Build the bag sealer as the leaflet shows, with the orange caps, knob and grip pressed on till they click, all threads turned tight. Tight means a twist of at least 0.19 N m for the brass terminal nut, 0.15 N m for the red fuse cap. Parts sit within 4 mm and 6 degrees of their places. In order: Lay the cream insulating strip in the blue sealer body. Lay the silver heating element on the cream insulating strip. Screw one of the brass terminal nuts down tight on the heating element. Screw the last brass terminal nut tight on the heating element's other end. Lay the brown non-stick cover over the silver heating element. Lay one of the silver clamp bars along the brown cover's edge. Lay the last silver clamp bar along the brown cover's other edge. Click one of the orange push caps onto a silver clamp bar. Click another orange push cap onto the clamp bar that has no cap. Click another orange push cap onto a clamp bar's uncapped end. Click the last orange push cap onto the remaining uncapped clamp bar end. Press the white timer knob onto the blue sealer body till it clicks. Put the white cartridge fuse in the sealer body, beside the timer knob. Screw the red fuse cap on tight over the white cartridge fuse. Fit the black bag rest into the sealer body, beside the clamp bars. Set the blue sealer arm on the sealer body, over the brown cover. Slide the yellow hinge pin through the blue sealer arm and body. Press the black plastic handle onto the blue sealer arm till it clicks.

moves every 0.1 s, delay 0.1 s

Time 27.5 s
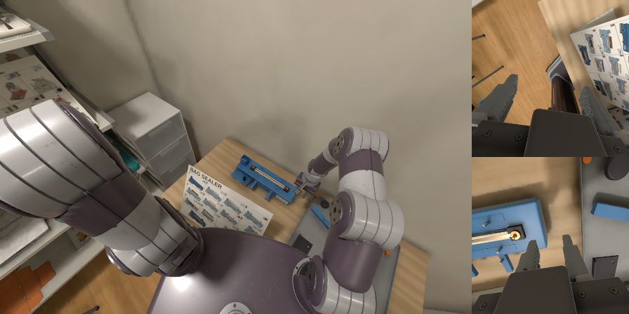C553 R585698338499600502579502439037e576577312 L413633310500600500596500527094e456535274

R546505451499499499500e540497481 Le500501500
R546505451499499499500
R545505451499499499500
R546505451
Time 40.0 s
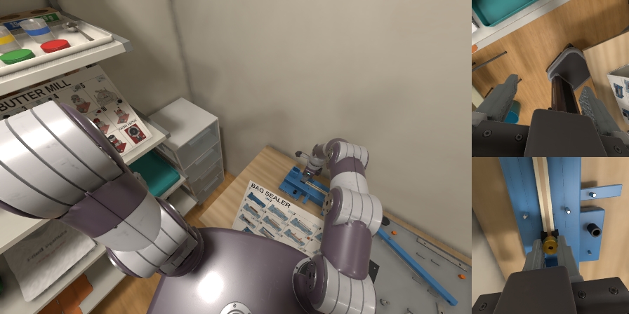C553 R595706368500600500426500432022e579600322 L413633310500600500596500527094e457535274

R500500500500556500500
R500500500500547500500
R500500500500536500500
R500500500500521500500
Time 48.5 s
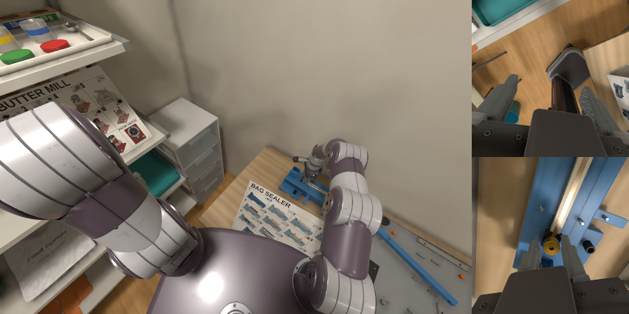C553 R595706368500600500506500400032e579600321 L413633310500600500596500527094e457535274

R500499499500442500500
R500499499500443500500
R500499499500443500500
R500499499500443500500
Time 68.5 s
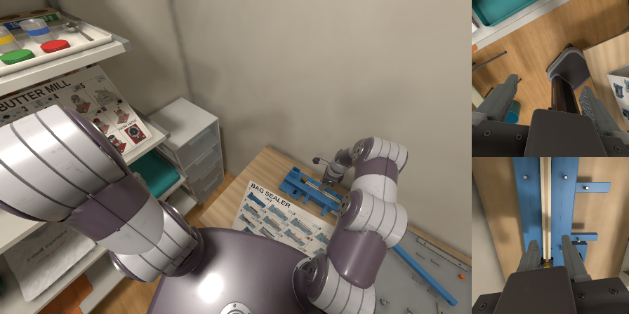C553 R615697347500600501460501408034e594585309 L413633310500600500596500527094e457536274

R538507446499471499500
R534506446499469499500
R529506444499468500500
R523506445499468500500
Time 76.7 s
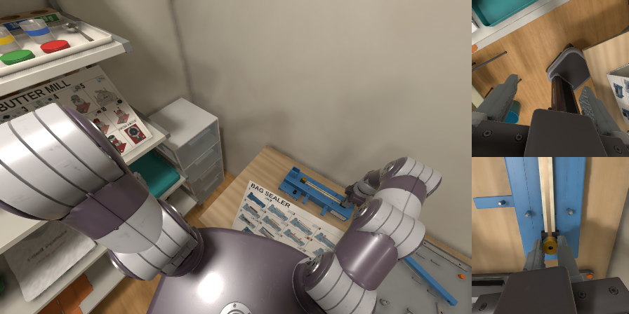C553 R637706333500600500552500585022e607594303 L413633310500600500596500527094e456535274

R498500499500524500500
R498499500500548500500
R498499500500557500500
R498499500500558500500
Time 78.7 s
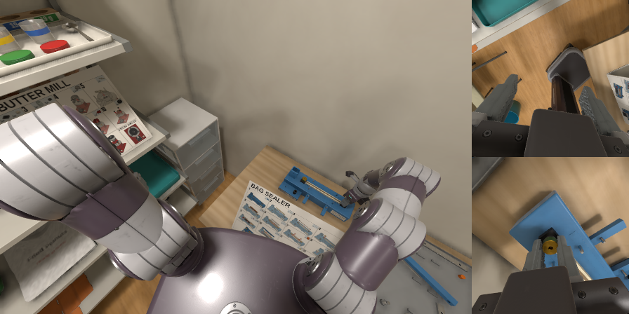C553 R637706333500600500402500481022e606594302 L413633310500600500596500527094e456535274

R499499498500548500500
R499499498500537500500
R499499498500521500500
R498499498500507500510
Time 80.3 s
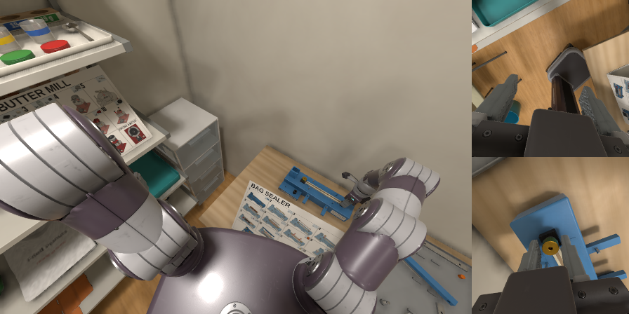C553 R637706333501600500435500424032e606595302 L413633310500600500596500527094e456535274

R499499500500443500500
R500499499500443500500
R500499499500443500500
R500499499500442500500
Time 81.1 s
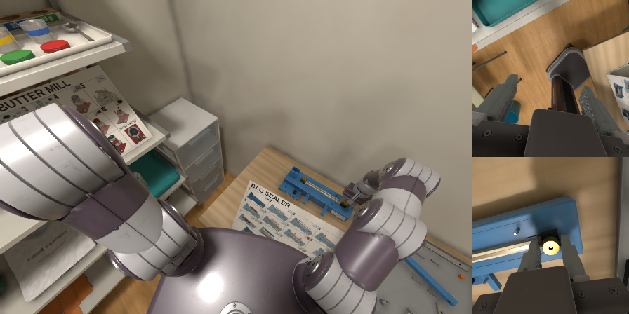C553 R637706333500600500586500449032e607594303 L413633310500600500596500527094e457536274

R499500499500442499500
R499499499500443499500
R499499499500443500500
R500499499500443500500
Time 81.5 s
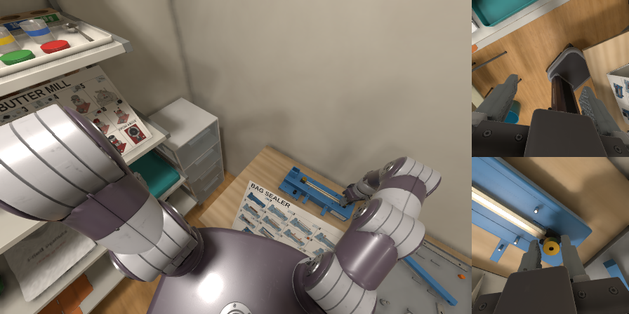C553 R637706333500600501594499534032e607594303 L413633310500600500596500527094e457536274

R499499499500443499500
R499499499500443499500
R500499499500443500500
R500499500500445500500
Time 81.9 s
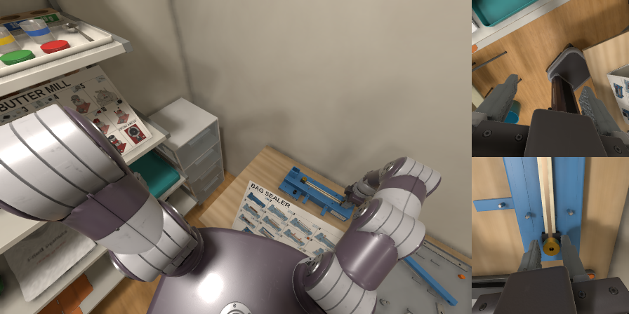C553 R637706333500600500535499594032e607594302 L413633310500600500596500527094e457536274

R499499500500453500500
R499499499500463500500
R500498499500479499500
hold
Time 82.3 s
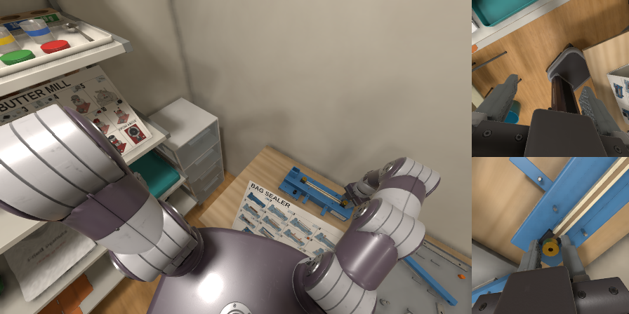C553 R637706333500600500472500596032e607594303 L413633310500600500596500527094e457536274

hold
hold
R499499499500500500468
hold
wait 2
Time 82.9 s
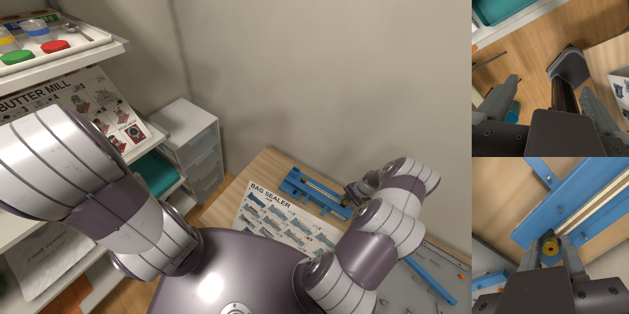C553 R637706333501600500469500595032e607594303 L413633310500600500596500527094e457536274

hold
hold
R500499499501513500500
R500499499501537500500
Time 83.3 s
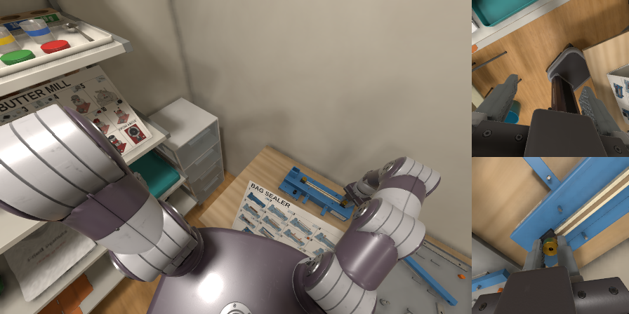C553 R637706333501600500477500597022e607594303 L413633310500600500596500527094e457536274

R500499499500552501500
R500499499500557501500
R500499499500557500500
R500499499500558500500
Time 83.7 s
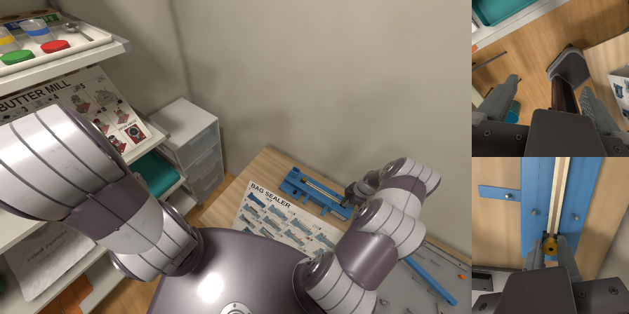C553 R637706333500600500556500583022e607594302 L413633310500600500596500527094e457536274

R500499499500557500500
R499499499500557500500
R499499498500557500500
R499499498500558500500
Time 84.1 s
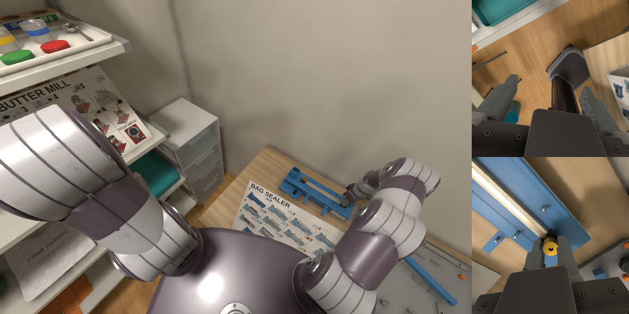C553 R637706333500600500599500510022e606594302 L413633310500600500596500527094e456536273

R499499498500557500500
R499499498500557500500
R499499498501557500500
R498499498501558500500
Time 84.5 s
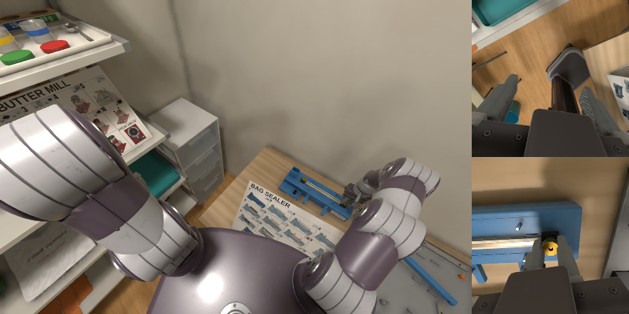C553 R637706333501600501572500431022e607594302 L413633310500600500596500527094e456535273

R498499498500558500500
R498499499500557501500
R498499499500557501500
R498499499500557501500
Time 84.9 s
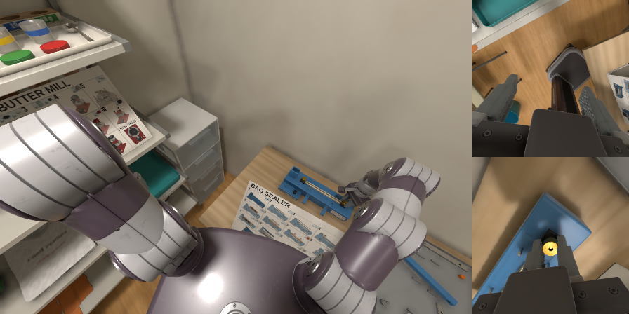C553 R637706333501600500494500400022e606595302 L413633310500600500596500527094e456536274

R498499499501558500500
R498499499501558500500
R498499499501558500500
R498499500501557500500
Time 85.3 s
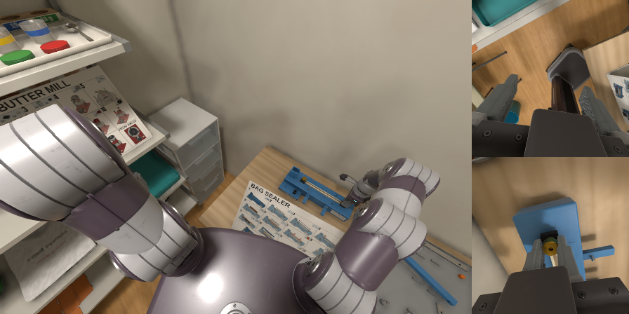C553 R637706333501600500419501441022e606595302 L413633310500600500596500527094e456536274

R498499500501557500500
R498499500501558500500
R499499500501552500500
R499499500501543500500
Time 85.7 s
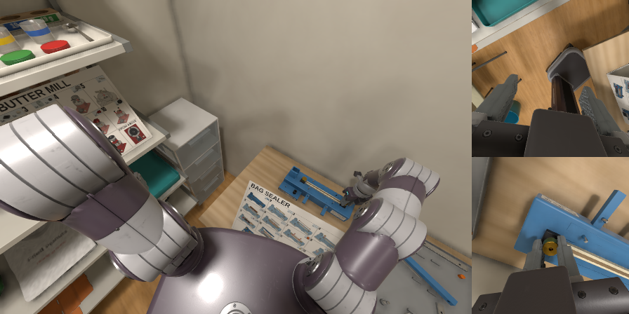C553 R637706333500600500402501521022e606595302 L413633310500600500596500527094e456536274

R499499500501529500500
R499499500501513500500
R499499500501503500510
hold
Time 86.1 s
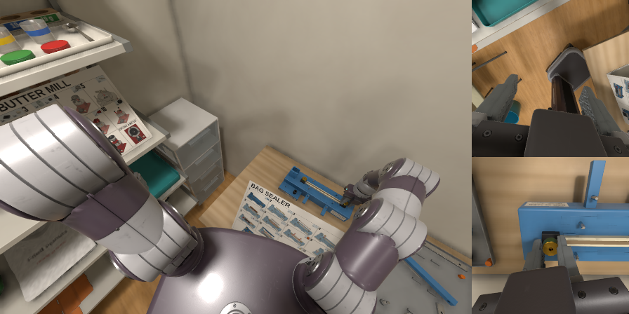C553 R637706333500600500411500546032e606595302 L413633310500600500596500527094e456536274

R499499500500500500500
hold
R500499499500487500500
R500499499500464500500
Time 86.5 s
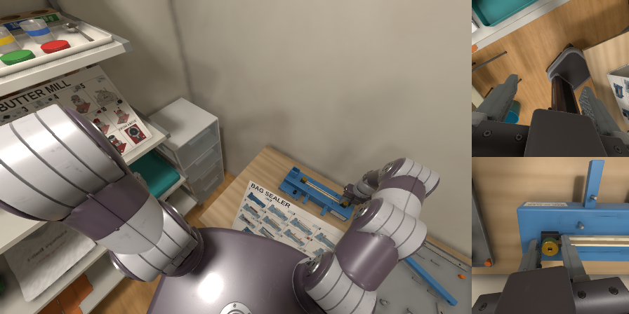C553 R637706333500600500408500539032e606595302 L413633310500600500596500527094e457536274

R500499499500448500500
R499499499500443500500e502498502 Le500501500
R499499499500442500500
R499499499500442500500
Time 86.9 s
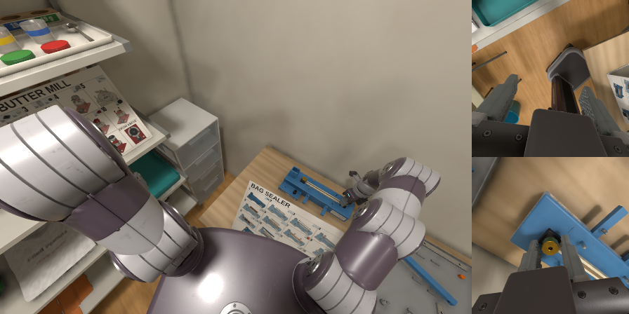C553 R637707333501600500409501459032e607594303 L413633310500600500596500527094e457536274

R500499499500443500500
R500499499500443500500
R499499499500443500500
R499499499500443500500
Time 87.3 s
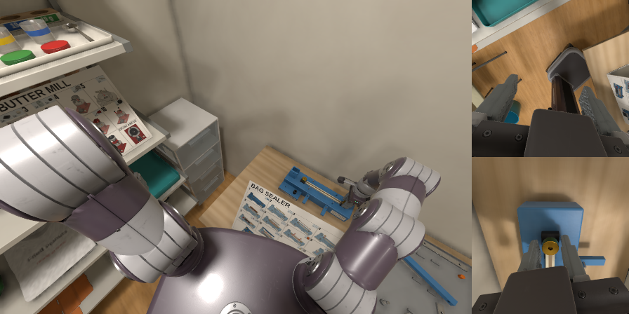C553 R637707333501600500473500404032e607594303 L413633310500600500596500527094e457536274

R499499500500443500500
R500499500500442500500
R500499499500443500500
R499499499500443500500
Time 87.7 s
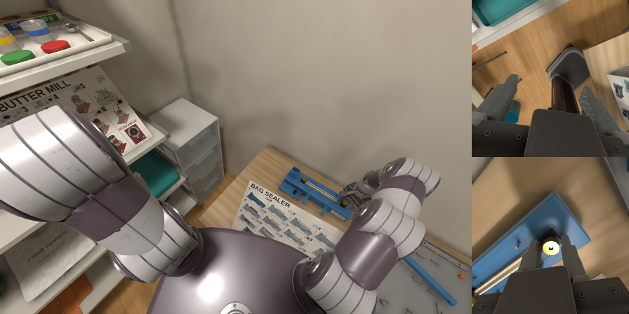C553 R637707333500600500557500418032e607595302 L413633310500600500596500527094e457536274

R499499499500443500500
R500499499500443499500
R500499499500442499500
R499498499500442500500
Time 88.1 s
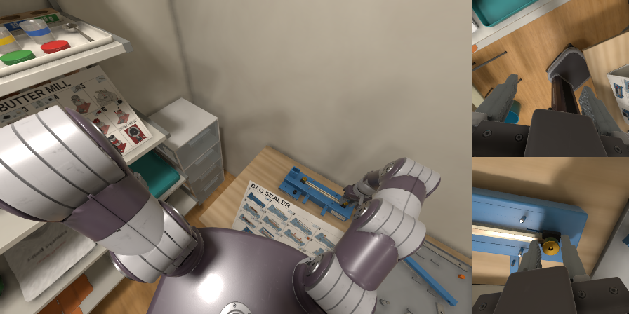C553 R637707333501600501599500490032e607595302 L413633310500600500596500527094e457536274

R499498500500442500500
R500499499500442499500
R500499499500442499500
R499499499500443500500
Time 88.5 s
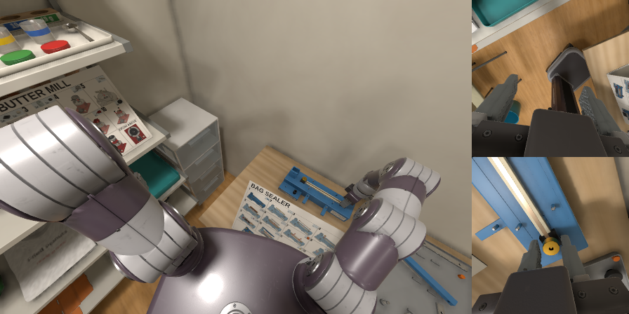C553 R637707333500600501571499571032e607595302 L413633310500600500596500527094e457536274

R499499500500444500500
R499499499500442499500
R500499499500448499500
R500499499500458500500
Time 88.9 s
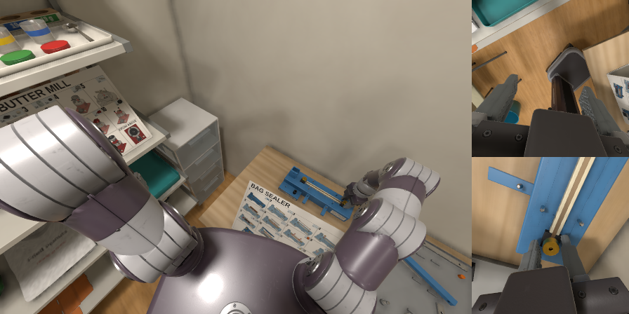C553 R637707333501600500496500600032e607595302 L413633310500600500596500527094e457536274

R499499499500471500500
R499499499500487500500
hold
hold
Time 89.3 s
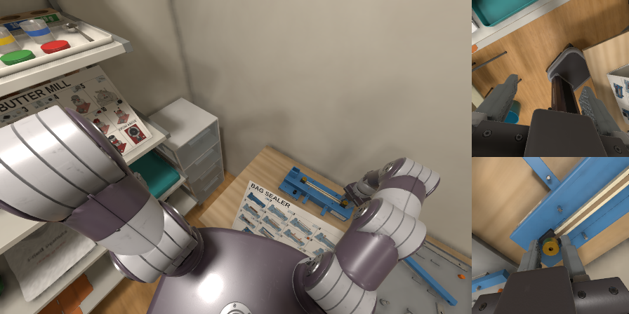C553 R637707333500600500470500595032e607595302 L413633310500600500596500527094e457536274

R500499499500500500468
hold
hold
hold
R500499499500504500500
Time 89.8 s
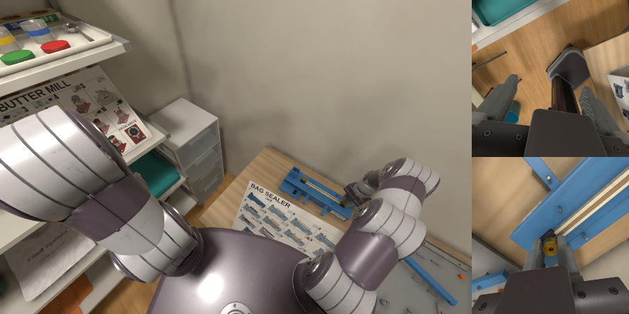C553 R637707333500600500469500595022e607595302 L413633310500600500596500527094e457536274

R500499499500524500500
R500499499500546500500
R500499499500555500500
R500499499500557500500
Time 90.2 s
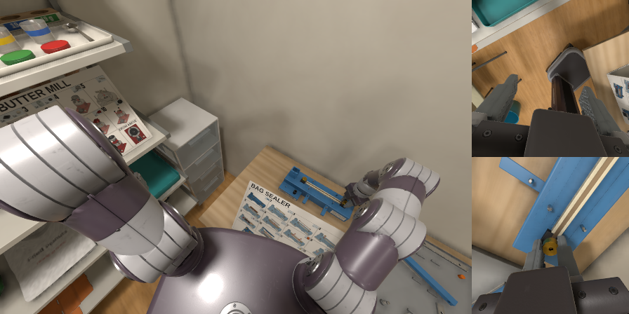C553 R637707333500600500515500599022e607595302 L413633310500600500596500527094e457536274

R500499499500558500500
R499499499500557500500
R499499499500557500500
R499499499500557500500
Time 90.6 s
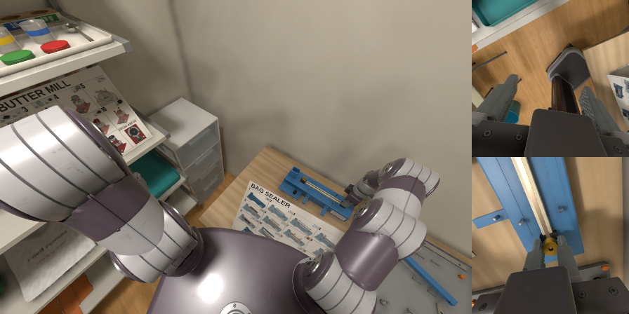C553 R637707333500600500585500552022e606595302 L413633310500600500596500527094e457536273

R499499498500558500500
R499499498500558500500
R499499498500558500500
R499499498500558500500
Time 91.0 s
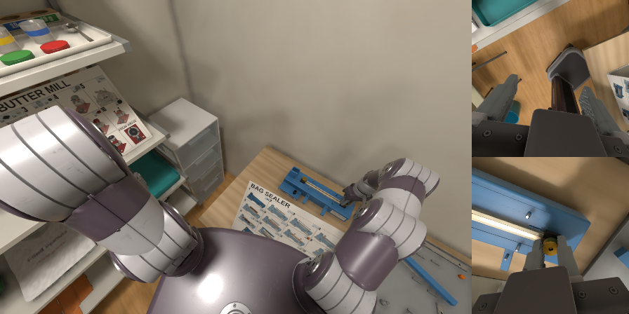C553 R637707333500600500594500467022e606595302 L413633310500600500596500527094e457536273

R499499498500557500500
R498499499501557500500
R498499499501557500500e502497502 Le500501500
R498499499500558500500
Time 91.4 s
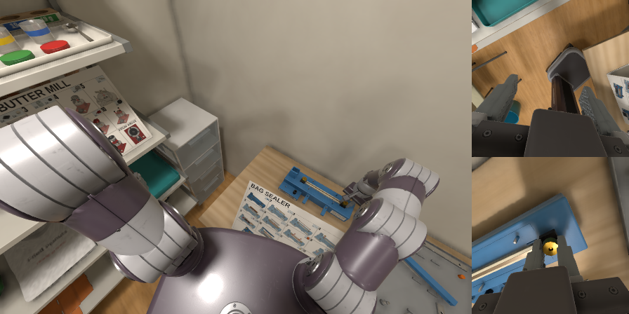C553 R637707333501600500536500407022e607595302 L413633310500600500596500527094e457536273

R498499499500558501500
R498499499501558501500
R498499499501558500500
R498499499500558500500
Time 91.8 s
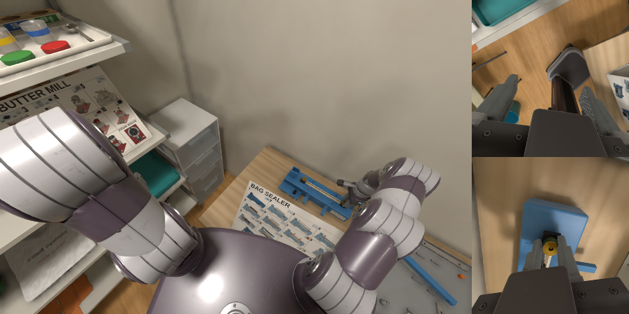C553 R637707333501600500451500413022e607595303 L413633310500600500596500527094e457536274

R498499500501558500500
R498499500501557500500
R498499500501557500500
R499499500501556500500
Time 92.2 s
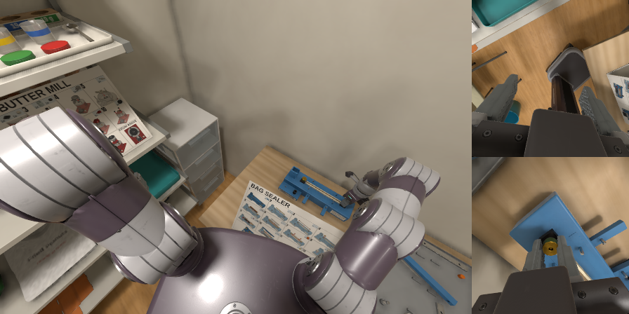C553 R637707333501600500402501481022e607595303 L413633310500600500596500527094e457536274

R499499500501548500500
R499499500501537500500
R499499500501521500500
R499499500500507500510
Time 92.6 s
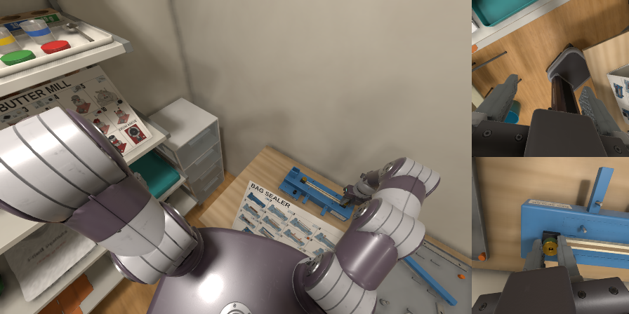C553 R637707333501600500410500544022e607595303 L413633310500600500596500527094e457536274

hold
hold
hold
R500499499501496500500
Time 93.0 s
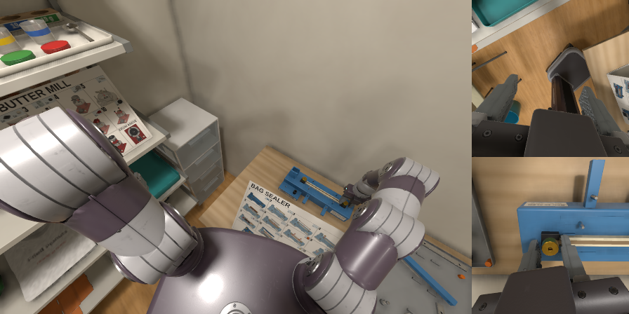C553 R637707333501600500411501546032e607595303 L413633310500600500596500527094e457536274

R500499499501475500500
R499499499500454500500
R499499499500444500500
R499499500500443500500
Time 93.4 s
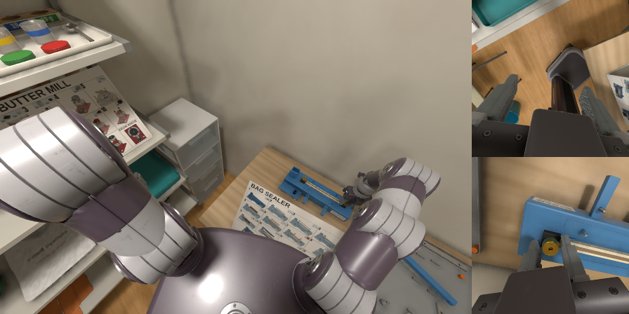C553 R637707333500600500400500501032e607595303 L413633310500600500596500527094e457536274

R500499500500443500500
R500499499500443500500
R499499498500442500500
R499499499500442499500
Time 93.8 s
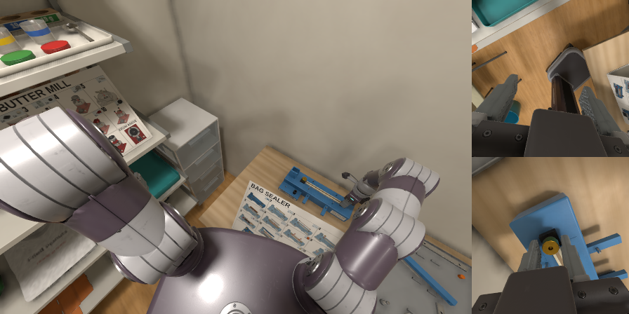C553 R637707333500600500434500425032e607595302 L413633310500600500596500527094e457536274

R499499500500442499500
R500498500500442500500
R500498499500442500500
R500499499500442500500
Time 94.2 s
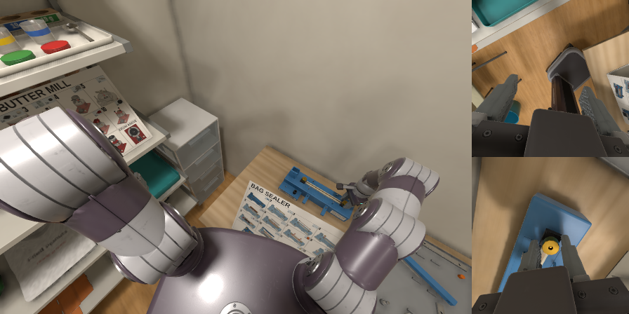C553 R637707333501600501516500401032e607595302 L413633310500600500596500527094e457536274

R499499499500442500500
R499499499500442500500
R499499499500443499500
R500499499500443499500
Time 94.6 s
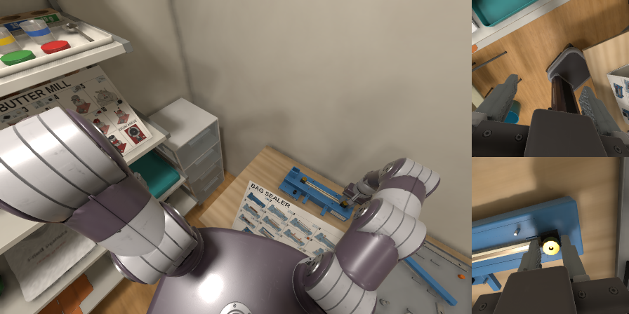C553 R637707333500600501586500449032e607595302 L413633310500600500596500527094e457536274

R499499499499443500500
R499500499499442500500
R500499499500442500500
R500499499500443499500
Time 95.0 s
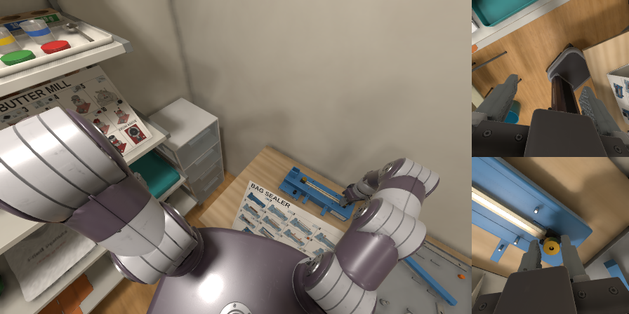C553 R637707333500600500594500533032e607595302 L413633310500600500596500527094e457536274

R500499500500442499500
R499499500500443500500
R499499499500444500500
R500499499500445500500
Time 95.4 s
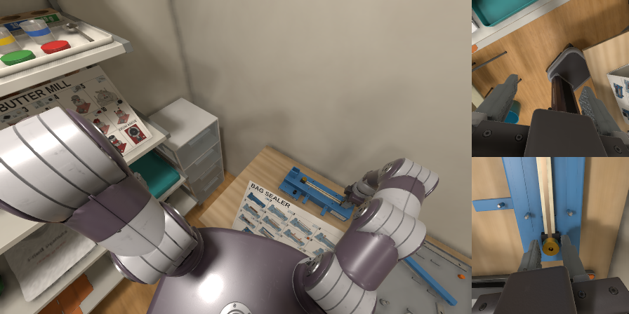C553 R637707333500600500535500594032e607595302 L413633310500600500596500527094e457536274

R500499499500452500500
R499499499501464500500
R499498499501480500500
hold
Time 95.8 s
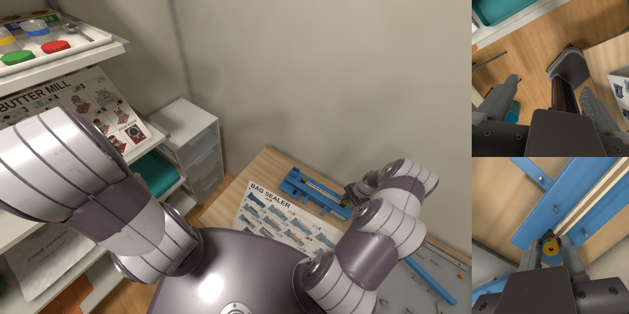C553 R637707333500600500472500596032e607595302 L413633310500600500596500527094e457536274

R500499499500499500500
hold
hold
R499499500500500500468
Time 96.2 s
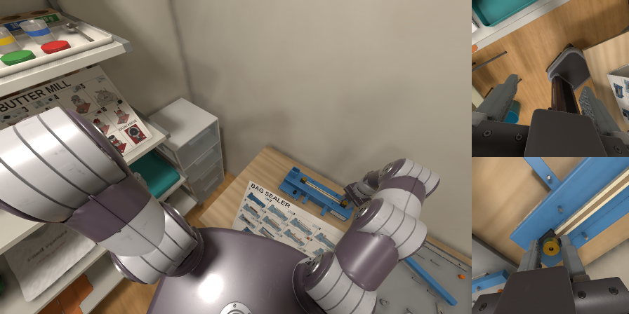C553 R637707333500600500470500595032e607595302 L413633310500600500596500527094e457536274

hold
hold
hold
R499499499500504499500
R499499499500525500500
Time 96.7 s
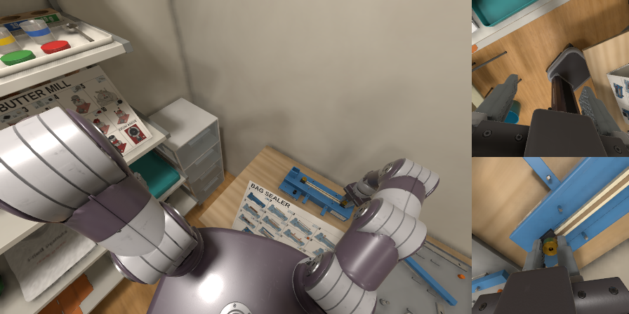C553 R637707333500600500470500595022e607595302 L413633310500600500596500527094e457536274

R499499499500546500500
R499499499500555500500
R499499499500556500500
R499499499500558500500
